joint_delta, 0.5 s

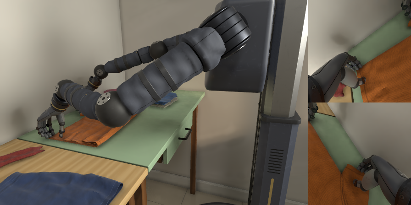R joints 77 4 -103 26 101 -35 -6, 760 -78 816, 0 1 -100, 90 43 1, 32, tips 15 23 124, 21 70 125, 4 70 125, -13 71 122, -27 73 109. L joints 53 26 -54 68 33 -61 36, 699 192 816, 0 0 -100, -100 0 0, 32, tips 15 -23 125, 21 -70 125, 4 -70 125, -12 -71 121, -28 -73 109. Torso joints 685. Base. Camera 35 823 1201, 33 -89 -31, -94 -34 -4

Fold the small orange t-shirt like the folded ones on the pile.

R500510494519493505514490t500506500i500495500m500494500r500493500l500493500 L495503500507498499504488t500493500i500508500m500507500r500506500l500507500 B500500500
